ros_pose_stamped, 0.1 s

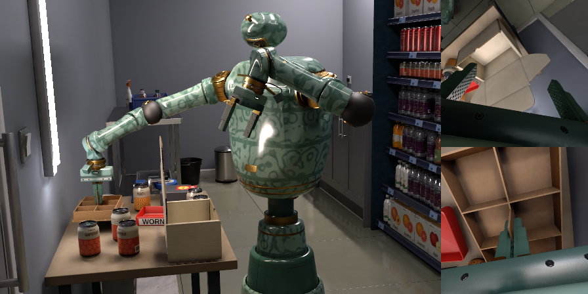R 556 -382 897, 2 0 -100, 81 -59 1, 1. L 408 226 1193, 34 -24 -91, 93 21 29, 110. Base. Camera 1394 1368 1417, -62 -76 -18, -77 63 -4
right_pose: {position: {x: 0.5557, y: -0.3823, z: 0.8967}, orientation: {x: 0.892, y: 0.452, z: 0.008, w: 0.002}}
right_gripper: {position: 0.0013}
left_pose: {position: {x: 0.4083, y: 0.2259, z: 1.1928}, orientation: {x: 0.628, y: 0.749, z: 0.018, w: 0.213}}
left_gripper: {position: 0.1100}
base: {forward: 0.0000, left: 0.0000, turn_left: 0.000}

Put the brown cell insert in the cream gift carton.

right_pose: {position: {x: 0.5412, y: -0.3857, z: 0.9364}, orientation: {x: 0.856, y: 0.517, z: 0.009, w: 0.004}}
right_gripper: {position: 0.0000}
left_pose: {position: {x: 0.4079, y: 0.2258, z: 1.1930}, orientation: {x: 0.628, y: 0.749, z: 0.019, w: 0.212}}
base: {forward: 0.0001, left: 0.0000, turn_left: 0.000}
